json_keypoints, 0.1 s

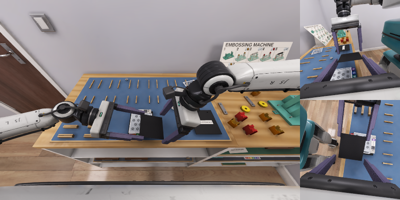R 330 -59 967, 0 33 -94, 100 0 0, 114. L 331 37 980, 0 -94 -34, -100 0 0, 99. Base. Head 0 50. Camera 147 0 1355, 64 0 -77, 0 -100 0
{"right": {"points": [330.8, -98.9, 1080.5, 263.4, -59.4, 967.5, 397.3, -59.2, 967.0]}, "left": {"points": [331.7, 149.7, 1021.2, 271.7, 37.2, 980.1, 390.9, 37.0, 979.6]}, "base": [0.0, 0.0, 0.000], "head": [-0.001, 0.874]}

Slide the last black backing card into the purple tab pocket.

{"right": {"points": [330.7, -95.2, 1073.5, 263.4, -56.7, 960.1, 397.3, -56.5, 959.7]}, "left": {"points": [331.5, 149.8, 1020.4, 274.3, 37.1, 980.0, 387.8, 36.8, 979.5]}, "base": [-0.1, 0.0, 0.000], "head": [0.002, 0.873]}
